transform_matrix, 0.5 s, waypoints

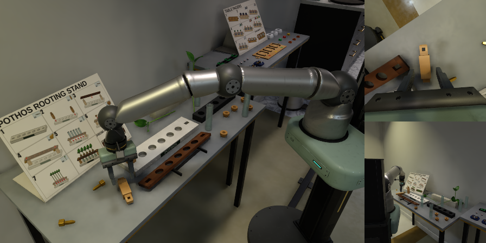R 759 -54 841, -2 12 -99, 99 16 0, 52. Camera 762 638 1523, -24 -79 -57, -96 29 0
matrix: -0.159 0.987 -0.018 0.759 0.980 0.160 0.116 -0.054 0.118 0.000 -0.993 0.841; gripper: 0.052

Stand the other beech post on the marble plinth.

matrix: -0.146 0.987 0.068 0.753 0.888 0.161 -0.431 -0.018 -0.436 -0.002 -0.900 0.843
